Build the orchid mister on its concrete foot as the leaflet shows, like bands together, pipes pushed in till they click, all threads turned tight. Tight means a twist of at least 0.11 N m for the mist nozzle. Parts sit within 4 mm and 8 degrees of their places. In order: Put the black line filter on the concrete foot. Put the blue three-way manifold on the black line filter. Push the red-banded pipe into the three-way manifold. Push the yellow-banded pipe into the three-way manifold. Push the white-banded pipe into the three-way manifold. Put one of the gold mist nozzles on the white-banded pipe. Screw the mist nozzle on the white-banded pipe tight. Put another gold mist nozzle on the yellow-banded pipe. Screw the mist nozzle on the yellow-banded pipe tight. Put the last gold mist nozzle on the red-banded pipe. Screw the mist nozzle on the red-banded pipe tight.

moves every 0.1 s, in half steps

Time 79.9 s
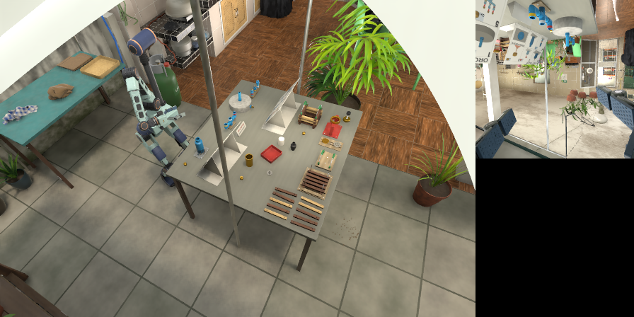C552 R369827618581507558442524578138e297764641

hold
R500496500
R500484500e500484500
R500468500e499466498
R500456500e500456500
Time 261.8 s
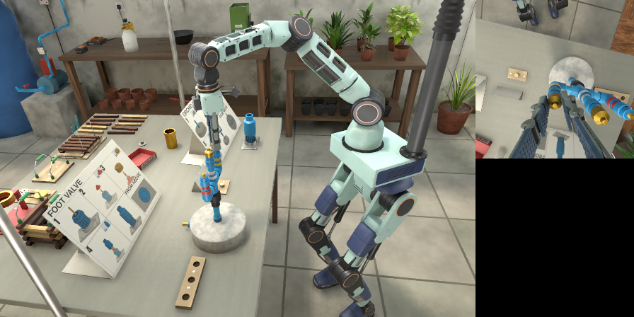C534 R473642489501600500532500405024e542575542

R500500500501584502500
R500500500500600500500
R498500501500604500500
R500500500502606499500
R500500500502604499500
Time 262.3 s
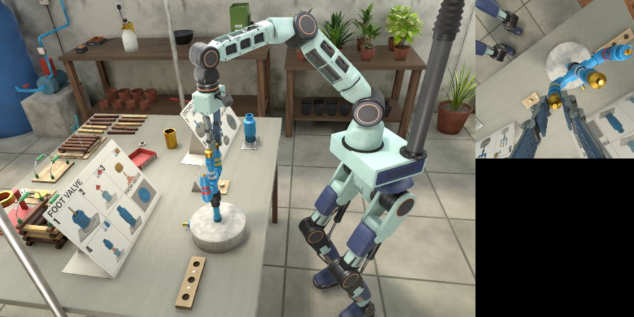C534 R473642488500600500444500417024e545571538

R500500500502606499500
R500500500500606500500
R500500500500604500500e510490485
R500500500502604499500
R501500502502604499500
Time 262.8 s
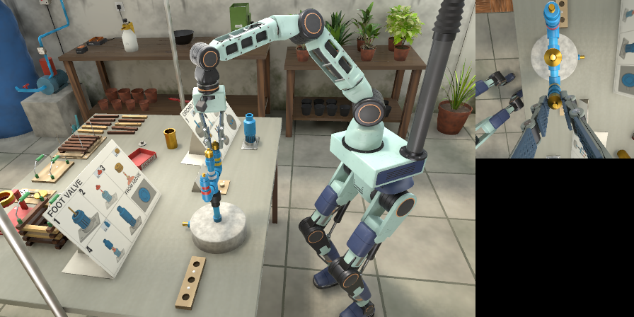C534 R473642488500600500400500493024e549568532

R501500502500606500500
R500500500500604500500
R500500500502604499500
R500500500502606499500e504494484
R501500502500604500500
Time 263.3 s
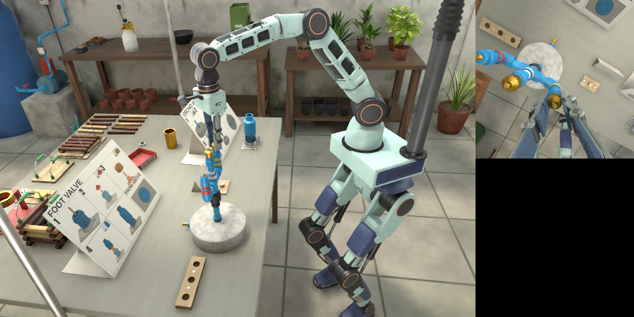C534 R472643488500600501449499586024e551565527

R501500502500604500500
R500500500500606500500
R500500500500606500500
R500500500500606500500
R500500500500604500500
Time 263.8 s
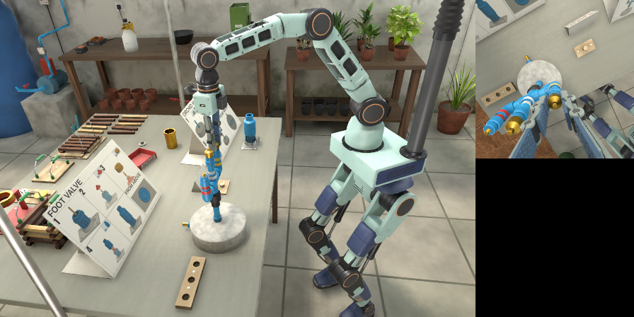C534 R472643489500600500545500589024e553564522

R500498500500606500500
R500500500500606500500e505500488
R500500500500604500500
R500498500500606500500
R499498498500604500500
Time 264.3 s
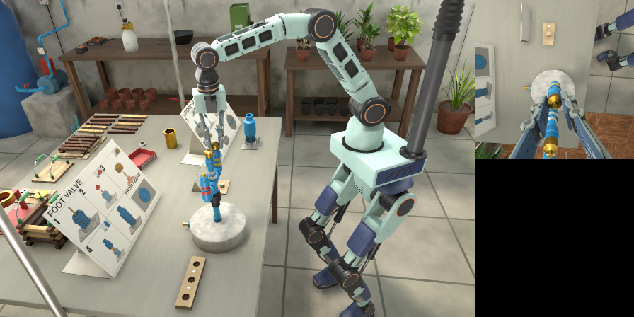C534 R473643489500600500600500510024e555563517

R500498500500606500500
R500498500500604500500
R500498500500606500500
R500498500500596500500
R500498500500562500500
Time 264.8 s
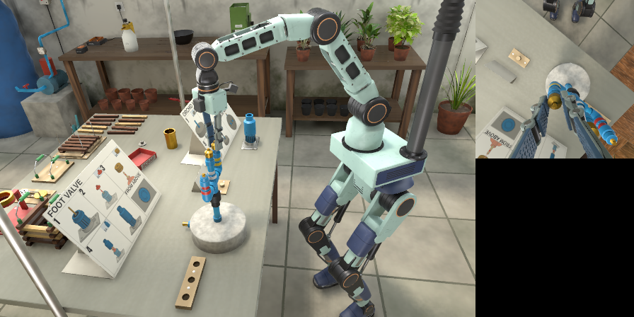C534 R473643489501600500569500428024e556563512

hold
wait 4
R498498501
hold
hold
R498496501501500502510
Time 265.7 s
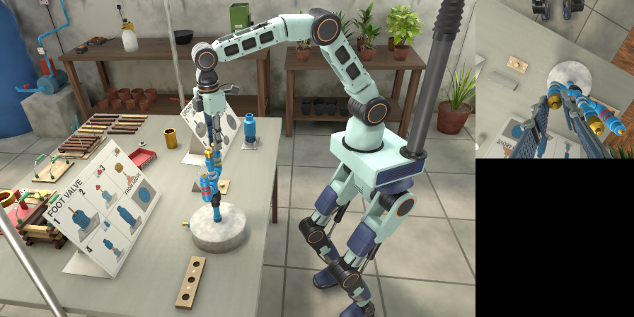C534 R473643489501600500556500417024e556563512

hold
hold
hold
R500502500499476498500e495500512
R500502500500434500500
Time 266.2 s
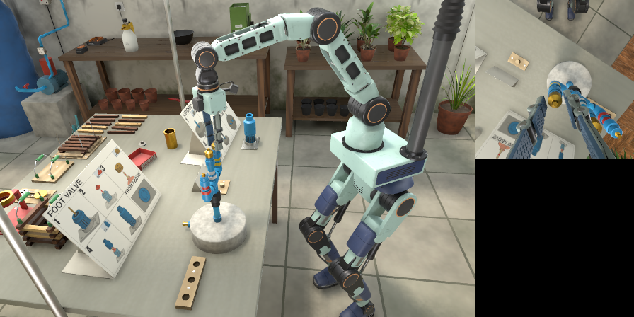C534 R472642489500600500561500421034e556563513

R501502502500406500500
R502500499500396500500
R500500500500394500500
R500500500500396500500
R500500500500398500500
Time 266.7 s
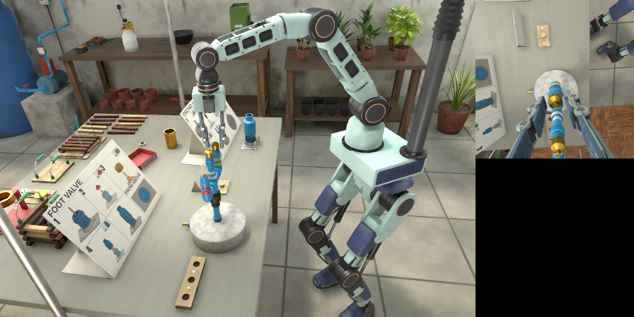C534 R472642489500600500599500515034e555563517

R500500500500396500500
R500500500500396500500e491506521
R500500500500396500500
R500500500500396500500
R502500499500394500500
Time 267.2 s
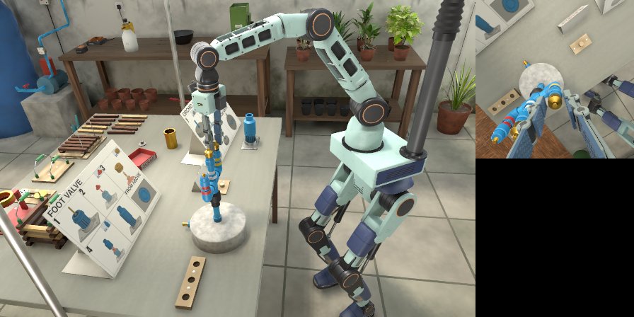C534 R472642489500600500541500591034e553564522

R500502500500394500500
R501500502502396499500
R500500500502396499500e489506522
R499500498500396500500
R500502500500396500500
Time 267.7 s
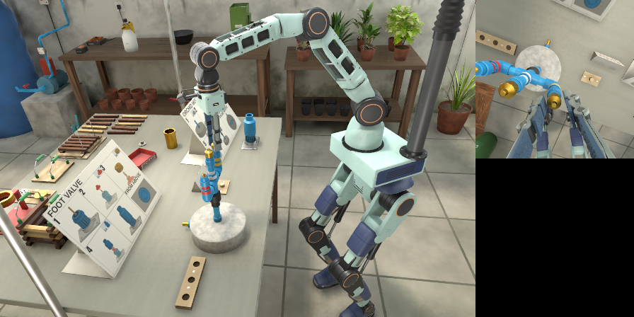C534 R472642489500600500445500584034e551565527

R500500500500396500500
R500500500500396500500
R500500500499396498500
R501502502499394498500
R500500500500398500500e488512524
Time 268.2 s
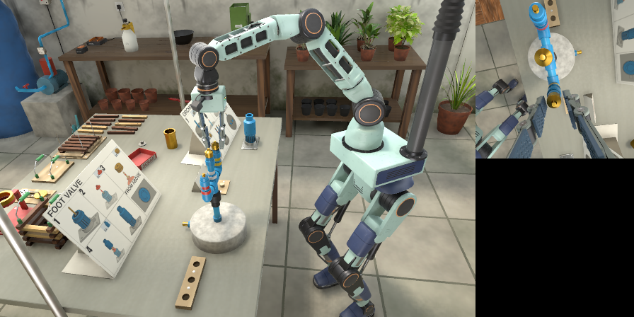C534 R472642489500600500400500508034e549567532

R500500500500398500500
R500500500500396500500
R500502500500396500500
R502500499500396500500
R500500500500396500500
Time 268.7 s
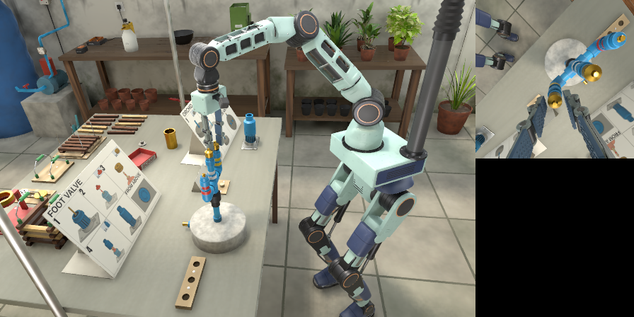C534 R472642489500600501447501415034e545571537

R500502500500396500500e485520523
R500502500500396500500
R500500500500396500500
R500500500500420500500
R500500500500462500500
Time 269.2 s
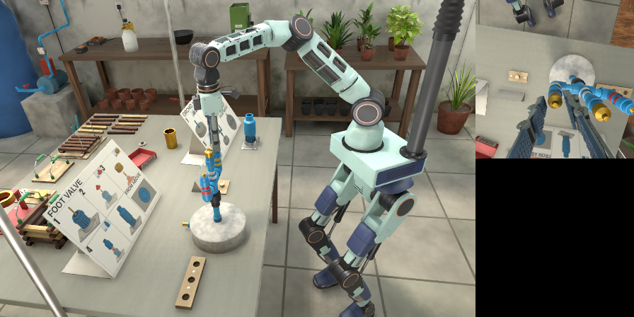C534 R472642489500600501526501403034e542575542

hold
hold
R500500500500500500466
hold
hold
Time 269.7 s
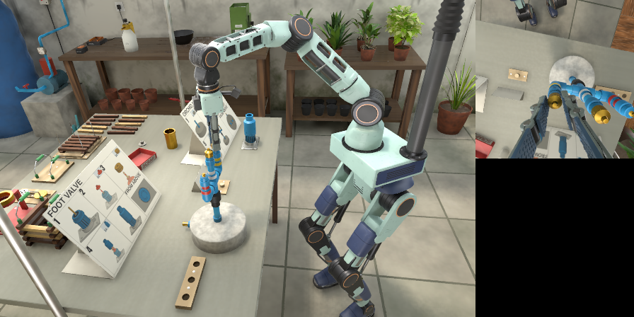C534 R472642489500600501530501405024e542575542

hold
hold
hold
R501500502500524500500
R500500500500568500500
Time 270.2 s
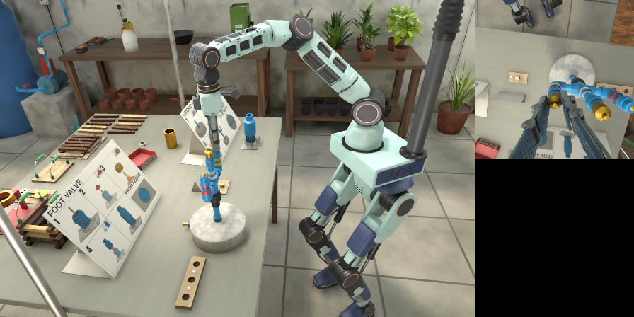C534 R472642489500600501524501403023e542575542

R498500501500596500500
R498500501500606500500e510486485
R500500500500606500500
R501500502500604500500
R498500501500604500500
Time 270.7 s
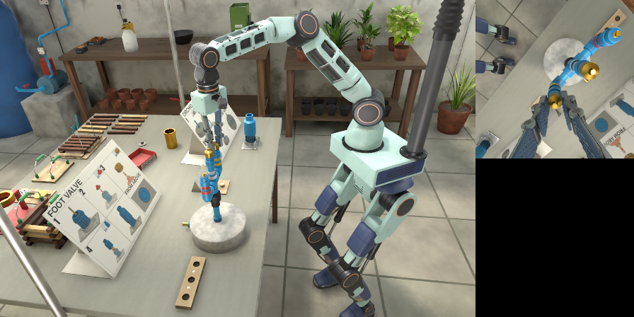C534 R473643489500600500426500433023e546570537

R498500501500606500500
R498500501502604501500
R500500500502604501500e512490482
R501500502500604500500
R499500502500606500500
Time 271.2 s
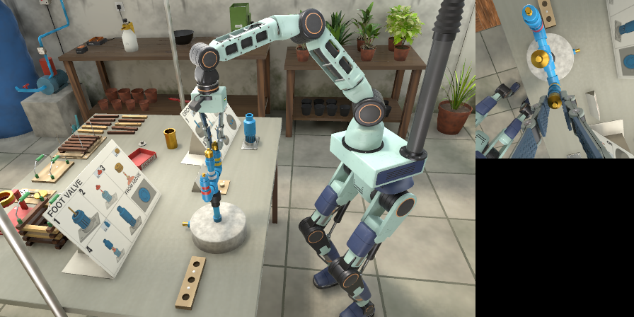C534 R472643489500600500404501527023e549567532

R498498501500606500500
R498498501500604500500
R501498502502604501500
R501498502502604501500
R499498502500606500500
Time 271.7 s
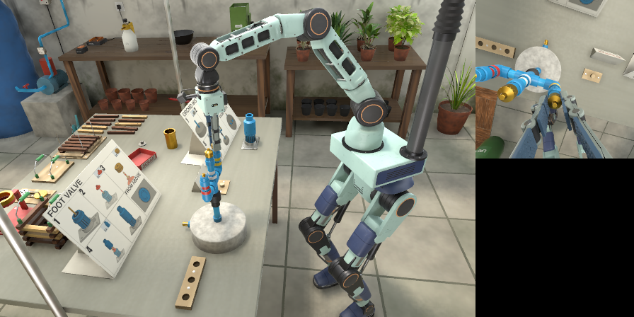C534 R473643489500600500470500596023e552565526

R498498501500606500500e505496488
R500498500502606499500
R501498502500604500500
R501498502501604502500
R500498500502604501500
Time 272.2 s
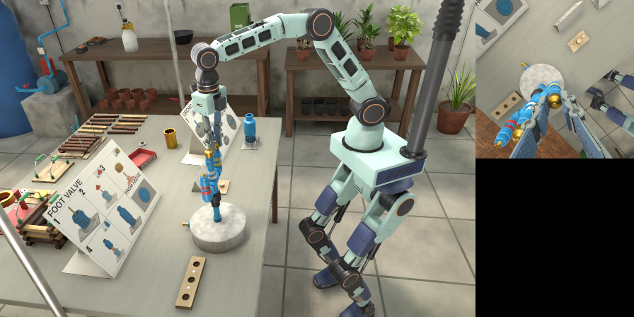C534 R473643489500600500557500582023e554564521

R498498501500606500500
R498498501500606500500
R500498500500604500500
R500498500500604500500e506498490
R498498501500606500500
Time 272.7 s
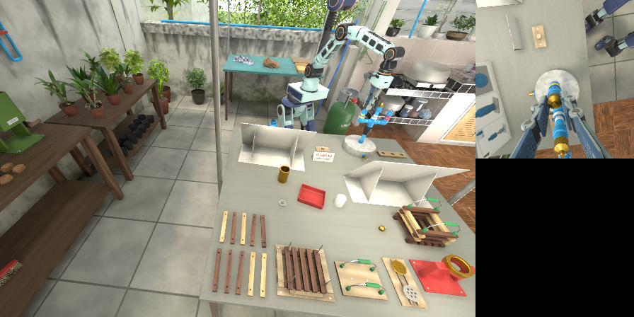C542 R700634526500600501507500600023e666554606

R500498498500604500500
R500498500498606500500
R500498498498606500500
R500498498500580500500
R500498498500538500500
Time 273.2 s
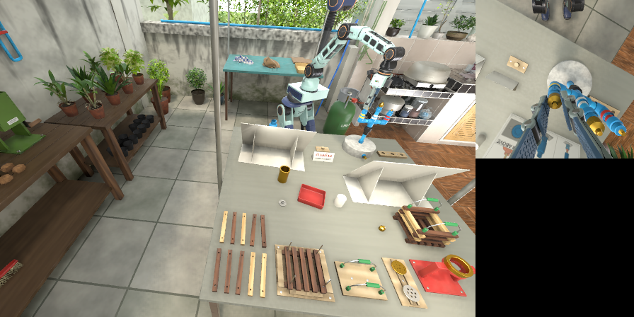C542 R700634526500600500580500560023e670554607

hold
hold
R500498498500500500511
hold
hold
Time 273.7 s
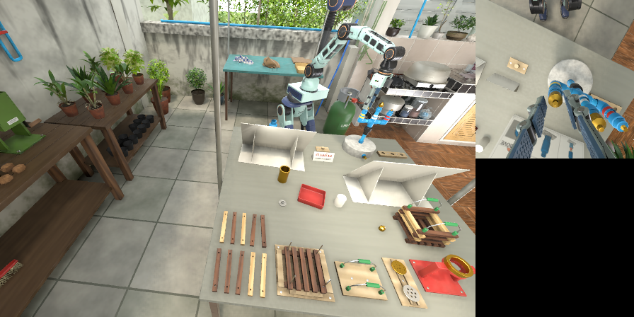C542 R700634525500600500581500558034e670554607

R500502502
R500502502500492500500
R500500502500454500500
R500500500500414500500
R500500500500398500500
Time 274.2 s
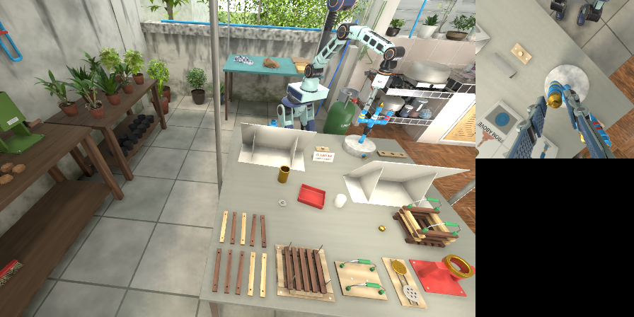C542 R700634525500600500549500587034e669554607

R500500500500396500500e478500492
R500500500500396500500
R498500500500396500500
R500500500500396500500
R500500500500396500500
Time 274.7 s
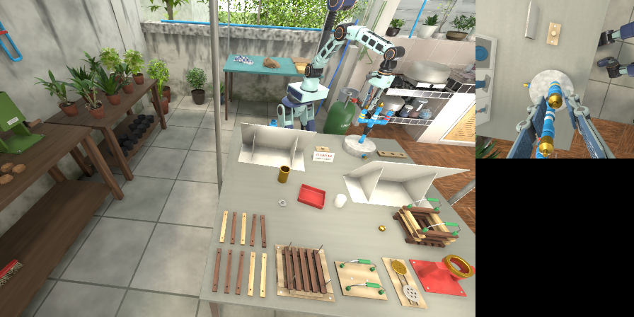C542 R700634525500600500452500588034e664554605

R500500500500394500500
R500502500500396500500
R500500500500394500500
R500500500500394500500e477506488
R500500500500396500500
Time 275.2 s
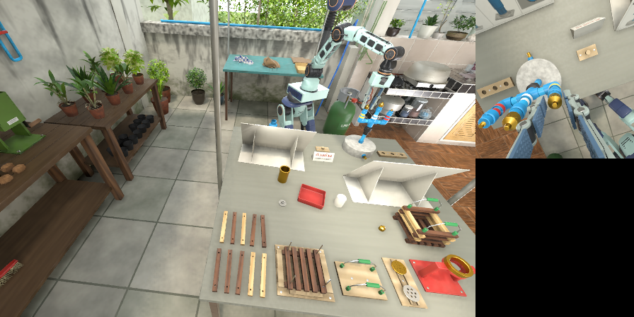C542 R700634525500600500400500507034e660555603

R498500500500394500500
R500500502500394500500
R500500500500396500500
R500500500502396500500
R500500500500396500500
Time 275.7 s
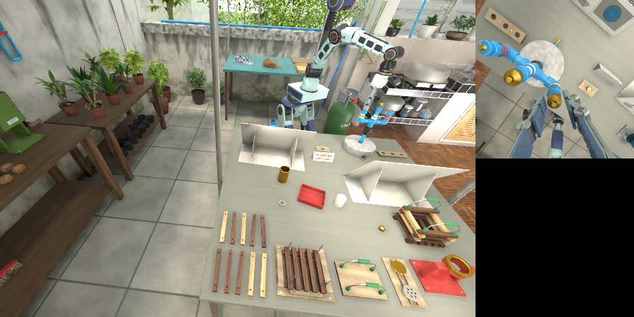C542 R700634525500600500433500426034e655556601

R500500500500394500500e479510486
R500502500500394500500
R500502498500396500500
R500500502500396500500
R500500500500394500500
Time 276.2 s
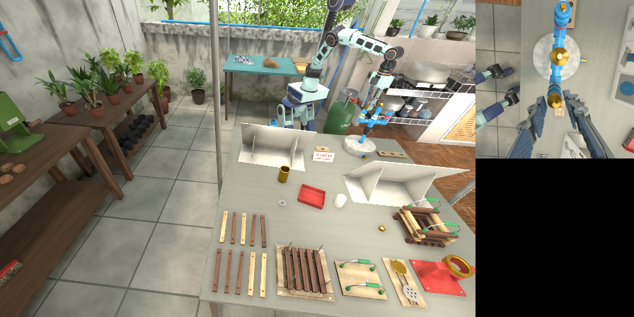C542 R700634525500600500536500407034e650559597

R500500500500396500500e479516484
R500500500500396500500
R500500500500394500500
R500502500500394500500
R500502500500394500500
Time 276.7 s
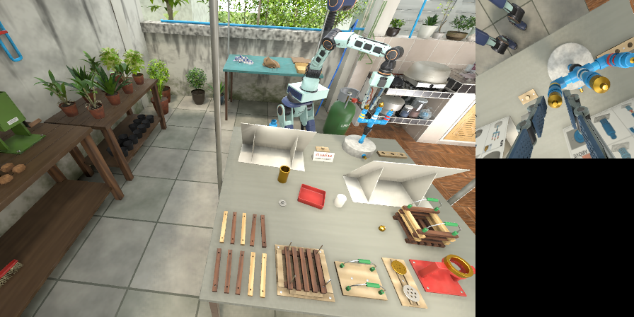C542 R700634525499600500598501481034e645563593

R500500500500394500500
R500500500500402500500e481520483
R500500500500440500500
hold
R500500502500498500500
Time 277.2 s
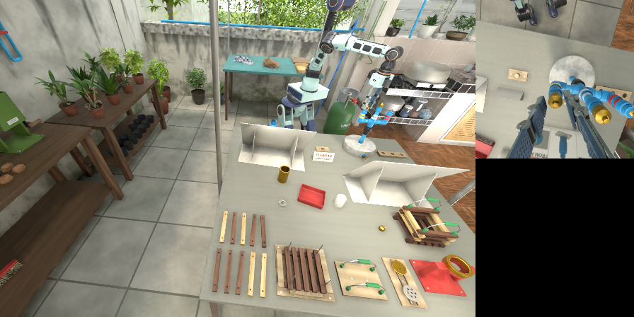C542 R700634525499600500593501537034e641566591

R500500500500500500466
hold
R500500500
hold
hold
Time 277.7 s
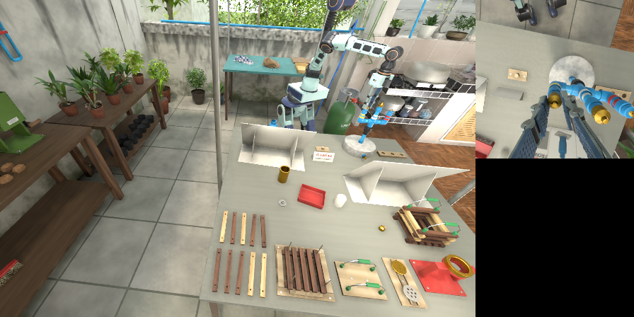C542 R700634525500600500593501537024e641566591

hold
R498500500500508500500
R498500500500546500500
R500500500500588500500
R500500500500606500500
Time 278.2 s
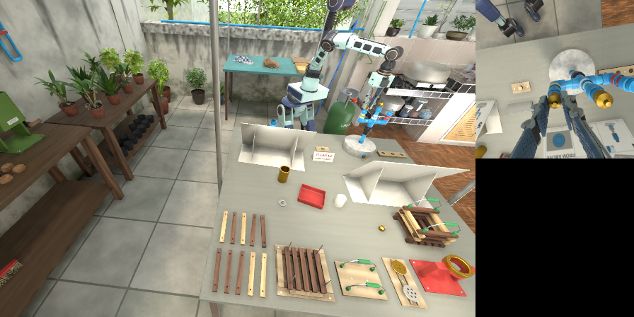C542 R700634525500600500600500503024e643564592

R500500500500608500500
R500500500500608500500e516488511
R500500500500608500500
R500500500500610500500
R500500500500610500500
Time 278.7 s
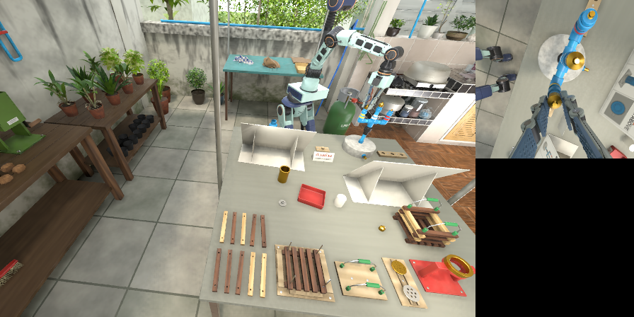C542 R700634526500600500544500410024e648560596

R500500498500610500500
R500500498500608500500
R500500500500608502500
R500500500500610502500e516492509
R500500498498608500500
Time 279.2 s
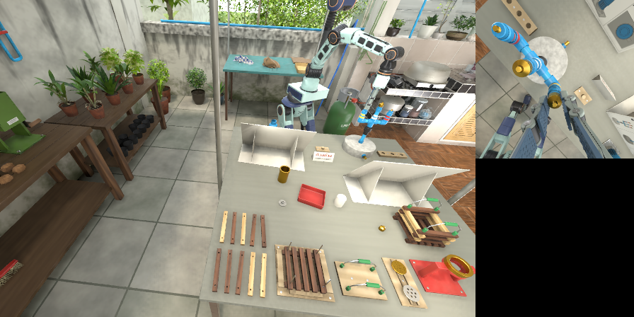C542 R700634526500600501454500411024e654557599

R500500498498608500500
R500500498500608500500
R500500498500606502500
R500500498500610502500
R500500498500610500500
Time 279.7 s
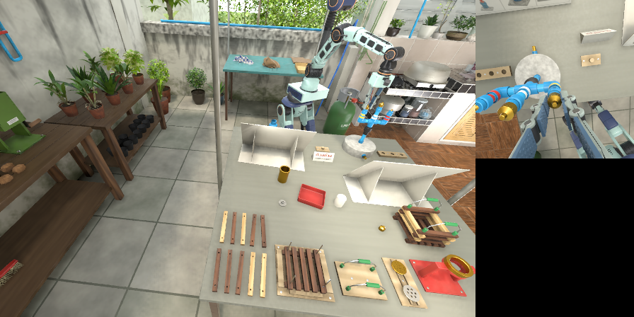C542 R700634526500600501400500494024e659555602

R498500498498610500500
R500500498498608502500e512496508
R500500498500608500500
R498500498500608500500
R498500498500608500500
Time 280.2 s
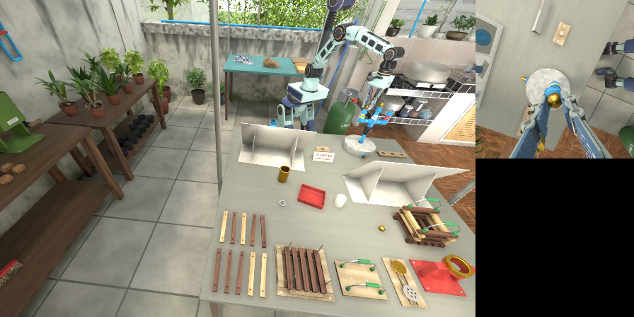C542 R700634526500600500453500589024e663554605

R500498498500604500500
R498498498500586500500
R498498498500566502500
R498498498500556502500
R498498498500554500500
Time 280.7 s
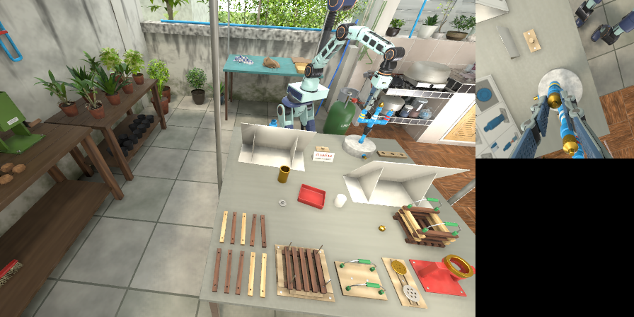C542 R700634525500600501522500597024e667554606

R498498500498556500500
R498498498500552500500
R498498498500532500500
hold
hold
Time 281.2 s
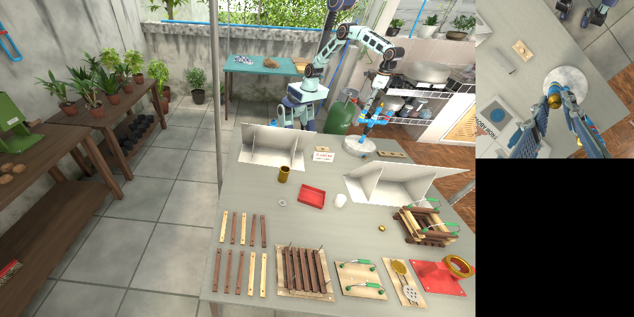C542 R700634526500600500550500587024e669554607

R500498498500502500514
hold
hold
hold
R500502502500492500500
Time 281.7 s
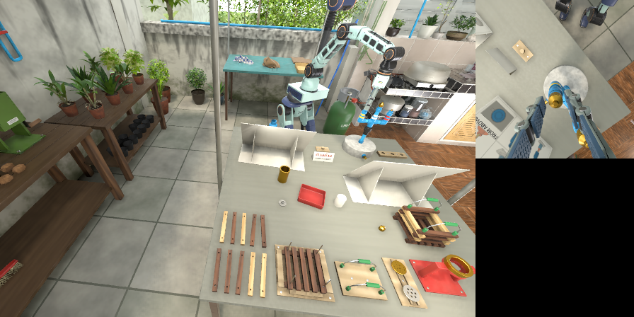C542 R700634525500600500550500587038e669554607

R500502500500458500500
R500500500500422500500
R500500500500404500500e480502494
R500496500500410500500
R500472500500442500500
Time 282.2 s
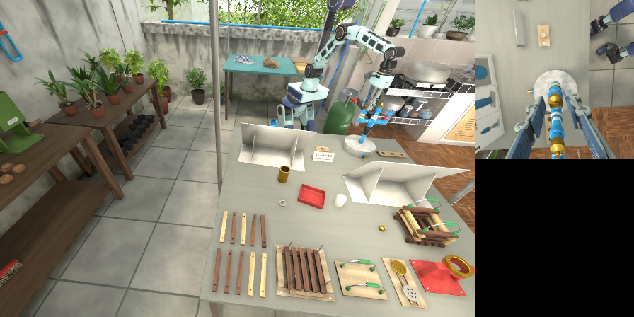C542 R700633525500600500481500598038e665554605

R502442502498478500500
R500422502494476503500
R500412500493458503503
R500414500491444506500
R500420500487436507504
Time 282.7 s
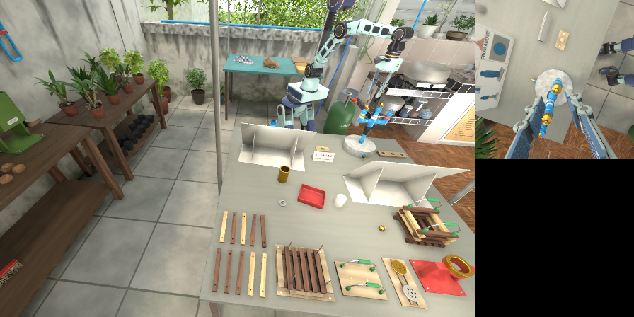C542 R700611525498600493446505584042e665552609

R503424504485430507500
R504430509487430509503
R512442518487430509500
R520460529487430507500
R524488540487432507500
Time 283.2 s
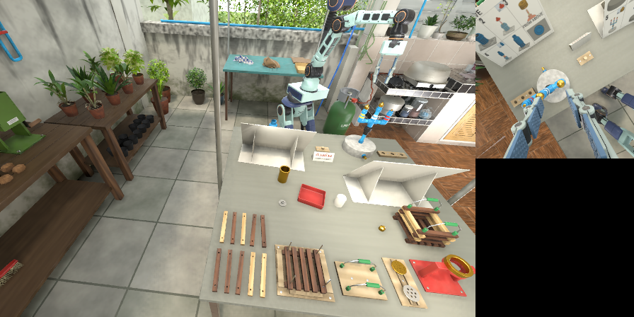C542 R703596531501598479405508530045e662546619

R524516542487432507500
R518540531487432507500
R509554515487436507503
R503554504491448506500
R502546500493458503500
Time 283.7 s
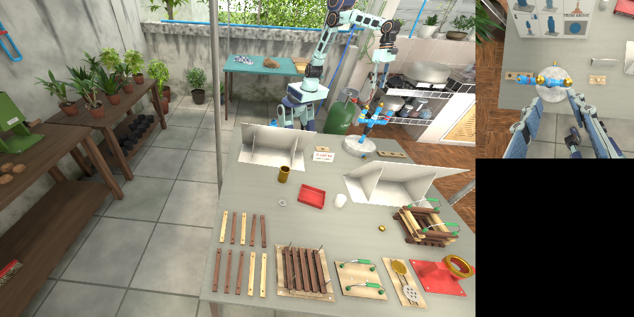C542 R706608536510595471404501473048e658541633

R500534500494468503500
R500524502496478503500
R500514500498490500500
hold
R500498500500500500500
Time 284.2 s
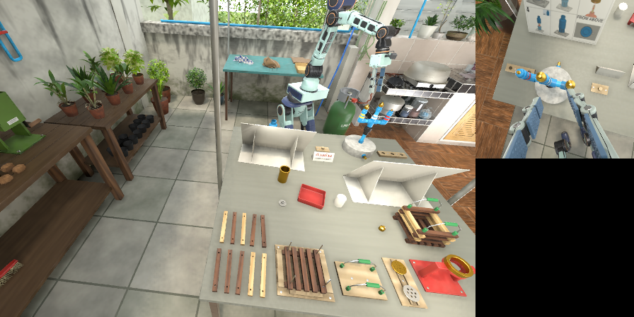C542 R706613536513595470409500460048e657540635

hold
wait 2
R500502500
hold
R500502500
hold
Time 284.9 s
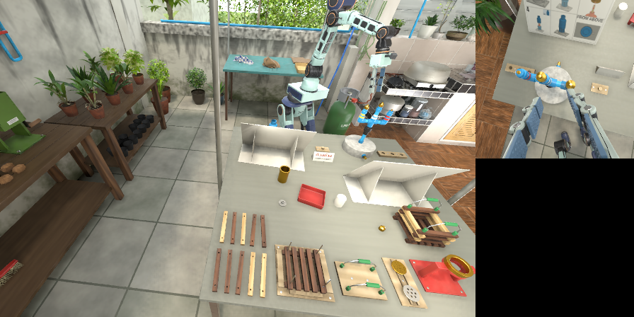C542 R707613536513595470409500460048e657540635

hold
hold
B497497495
B493493485
B488489474
B483484465
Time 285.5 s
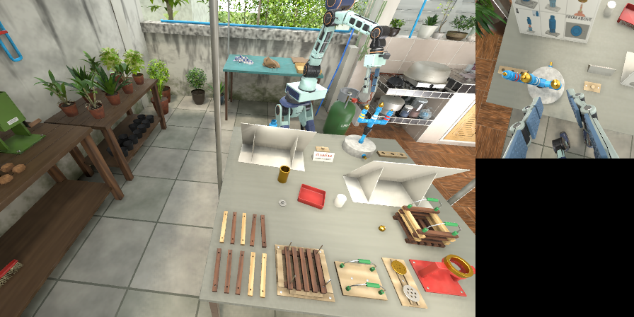C542 R697613535511595470407499464048e652540636

B479480456
B475477447
B472474440
B468471434
B465469429
